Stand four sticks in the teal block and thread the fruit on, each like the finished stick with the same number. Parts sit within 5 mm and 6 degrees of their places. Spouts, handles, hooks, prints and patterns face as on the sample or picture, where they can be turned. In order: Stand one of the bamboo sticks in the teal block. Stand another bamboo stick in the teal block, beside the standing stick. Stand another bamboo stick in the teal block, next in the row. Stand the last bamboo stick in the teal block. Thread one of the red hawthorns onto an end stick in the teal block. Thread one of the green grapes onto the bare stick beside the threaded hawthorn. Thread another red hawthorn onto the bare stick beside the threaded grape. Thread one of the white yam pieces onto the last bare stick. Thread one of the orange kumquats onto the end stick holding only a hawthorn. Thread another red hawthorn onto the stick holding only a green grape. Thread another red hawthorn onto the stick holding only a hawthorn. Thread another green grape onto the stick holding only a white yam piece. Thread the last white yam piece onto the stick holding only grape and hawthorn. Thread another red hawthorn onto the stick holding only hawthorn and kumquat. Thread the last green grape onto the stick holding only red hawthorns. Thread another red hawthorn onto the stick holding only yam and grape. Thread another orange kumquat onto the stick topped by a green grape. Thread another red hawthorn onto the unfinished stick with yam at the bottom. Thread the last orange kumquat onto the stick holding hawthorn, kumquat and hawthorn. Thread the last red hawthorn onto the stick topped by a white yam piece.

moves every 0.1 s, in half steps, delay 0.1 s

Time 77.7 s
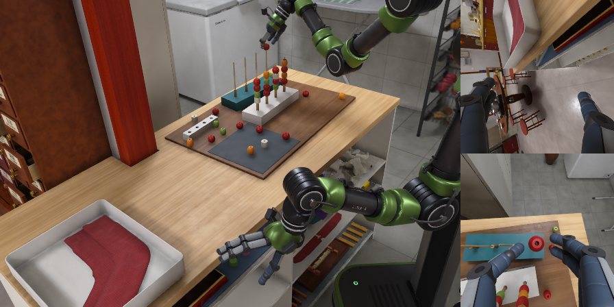C534 R529656692472585544568486572040t500470645i512528647m488528647e592650615 L495690416422560480558580515126t500575645i512426647m488426647e606673444

hold
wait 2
R503500497i500499500m500499500
R503504497499500501500t500503499i500497499m500497499
R503514497t500500501i500499500m500499500
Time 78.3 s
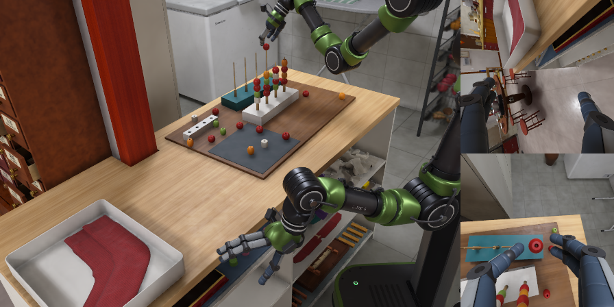C534 R528654692472586544568486572040t500471645i512528647m488528647e592649616 L495690416422560480558580515126t500575645i512426647m488426647e606673444

R501524499496500501500t500503500i500497500m500497500
R501528499t500500501i500501500m500501500
R501526499
R503516497i500501500m500501500
